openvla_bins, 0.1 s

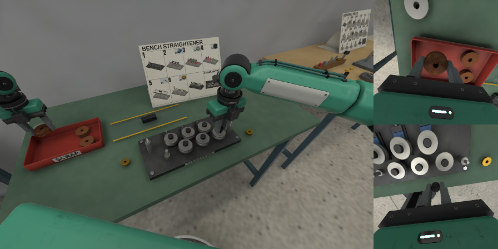R 120 12 534, -1 69 72, 90 -31 31, 20. L -565 20 595, 0 69 72, 90 -31 29, 53. Camera 526, 0 -69 -72

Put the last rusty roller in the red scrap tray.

128 128 128 128 128 128 18 129 136 136 128 128 128 93
